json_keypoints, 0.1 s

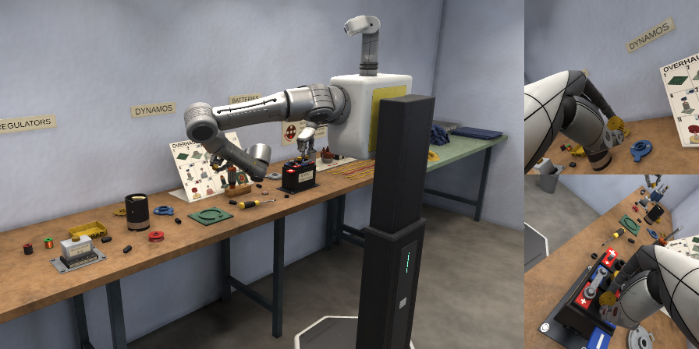R 597 -307 964, -1 -1 -100, -6 100 -1, 9, tips 16 33 134, 17 69 135, 7 49 68, -11 47 61. L 540 326 1042, 66 12 -74, -63 -45 -63, 9, tips 16 -34 134, 16 -68 135, 7 -49 68, -11 -47 60. Base. Camera -812 1321 1538, 70 -65 -30, -68 -73 1
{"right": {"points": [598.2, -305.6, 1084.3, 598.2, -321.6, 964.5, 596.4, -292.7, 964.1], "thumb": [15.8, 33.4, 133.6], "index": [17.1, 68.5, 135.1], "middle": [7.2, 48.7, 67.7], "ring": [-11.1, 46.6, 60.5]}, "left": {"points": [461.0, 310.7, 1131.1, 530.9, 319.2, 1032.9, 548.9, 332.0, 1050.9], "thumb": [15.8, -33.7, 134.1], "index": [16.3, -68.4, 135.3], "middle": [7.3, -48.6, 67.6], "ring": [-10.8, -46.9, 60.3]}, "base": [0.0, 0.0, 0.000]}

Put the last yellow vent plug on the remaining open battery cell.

{"right": {"points": [594.3, -308.5, 1084.3, 590.0, -317.6, 964.3, 599.2, -299.9, 964.3], "thumb": [17.4, 51.4, 127.8], "index": [20.0, 48.4, 128.1], "middle": [7.2, 48.2, 68.1], "ring": [-11.1, 46.1, 60.4]}, "left": {"points": [460.6, 310.3, 1131.1, 533.1, 320.7, 1035.6, 545.7, 329.7, 1048.2], "thumb": [16.8, -52.7, 128.1], "index": [19.5, -47.9, 128.3], "middle": [7.3, -48.2, 68.1], "ring": [-10.7, -46.1, 60.6]}, "base": [-0.1, -0.1, 0.000]}
